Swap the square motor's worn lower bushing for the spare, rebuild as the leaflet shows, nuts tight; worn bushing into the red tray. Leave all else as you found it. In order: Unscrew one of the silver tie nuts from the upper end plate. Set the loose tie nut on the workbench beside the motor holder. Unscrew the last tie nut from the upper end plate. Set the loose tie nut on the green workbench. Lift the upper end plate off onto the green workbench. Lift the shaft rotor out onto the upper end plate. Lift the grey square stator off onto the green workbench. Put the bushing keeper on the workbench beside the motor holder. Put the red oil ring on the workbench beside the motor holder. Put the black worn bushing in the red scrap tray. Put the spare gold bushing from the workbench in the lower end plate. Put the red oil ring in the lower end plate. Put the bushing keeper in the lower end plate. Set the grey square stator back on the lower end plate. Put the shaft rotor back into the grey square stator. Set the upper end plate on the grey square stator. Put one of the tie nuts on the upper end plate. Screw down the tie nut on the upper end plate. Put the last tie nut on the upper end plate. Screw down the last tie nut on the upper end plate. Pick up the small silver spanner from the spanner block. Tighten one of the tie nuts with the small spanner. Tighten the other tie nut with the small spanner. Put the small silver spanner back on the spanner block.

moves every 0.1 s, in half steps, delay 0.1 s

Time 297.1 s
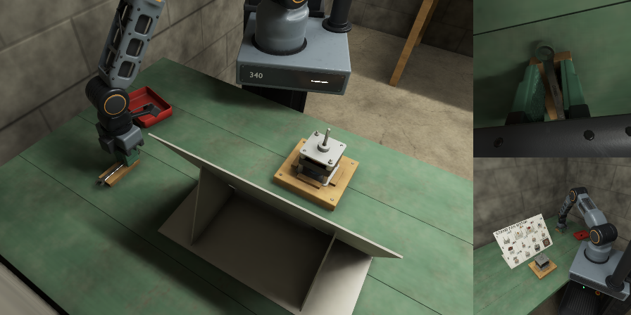C548 R438665392500600500582500443020e482551426

R502454501500500500540
R508432506500500500532
R511420512
R512418513
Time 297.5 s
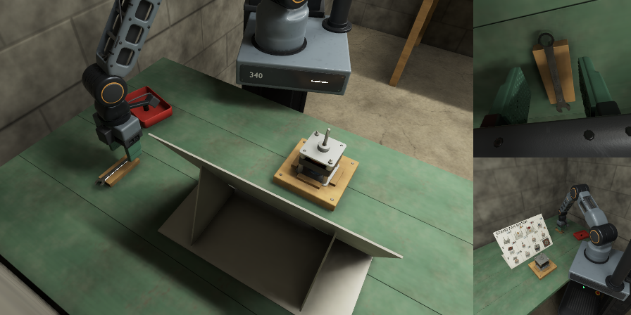C548 R439656392500600500582500443057e485544429

R511426512
R510444508
R507462504
R503482503
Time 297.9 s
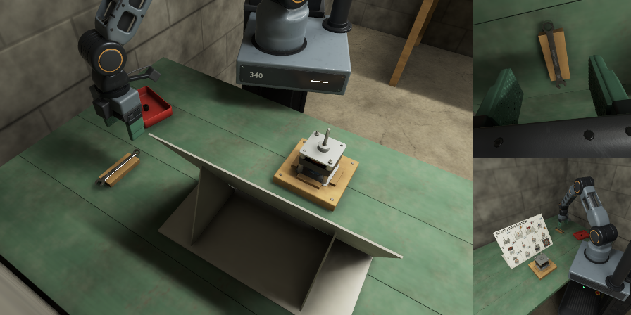C548 R441640395500600500582500443071e491533434

R501494502
R500500500
hold
hold
